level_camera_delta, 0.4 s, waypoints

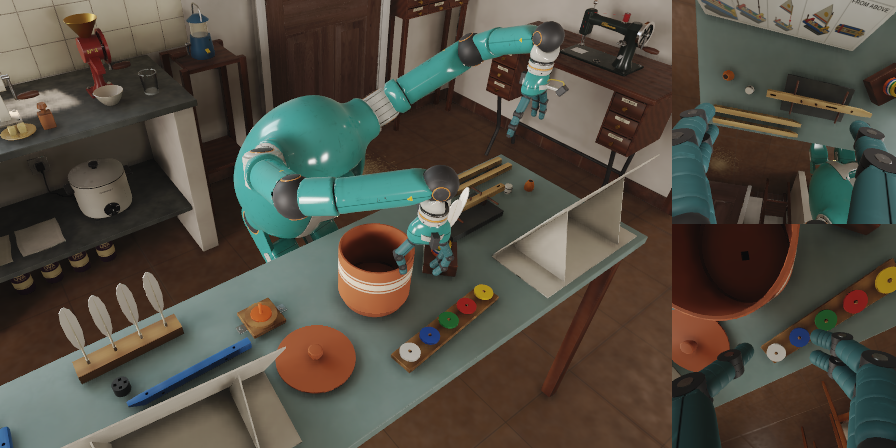R 192 807 816, -4 100 4, 99 4 15, 55, tips 0 -39 146, 12 33 146, -12 34 146. L 521 690 1262, 0 100 1, -71 0 -71, 126, tips 0 75 145, 12 -74 147, -12 -74 147. Base. Camera 1007, 0 64 77, 100 0 0

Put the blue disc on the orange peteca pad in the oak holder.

R522576457495552499503t500501500i500504500m500504500 L500500500 B500500500
